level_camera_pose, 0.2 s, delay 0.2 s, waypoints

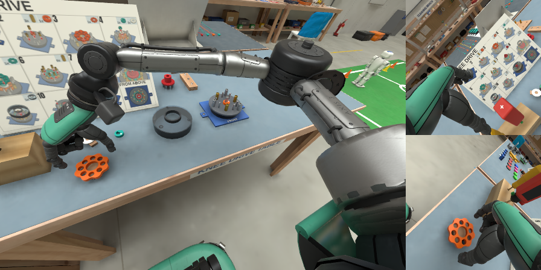R -228 317 185, 0 100 0, -85 0 -53, 55, tips 15 -1 124, 15 95 125, 6 43 74, -10 41 66, -22 39 59. L -410 53 177, -2 98 18, 9 18 -98, 96, tips 15 12 123, 21 -106 124, 4 -106 125, -13 -107 122, -28 -104 102. Base. Head -26 35. Camera 1167, 9 75 65, 99 -12 0
R443579296500600500415500447055t500500500i500500500m500500500r500500500l500500500 L398513294498598518509518402096t500500500i500500500m500500500r500500500l500500500 B500500500 E500500

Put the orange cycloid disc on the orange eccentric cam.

R443579296500600500415500448056
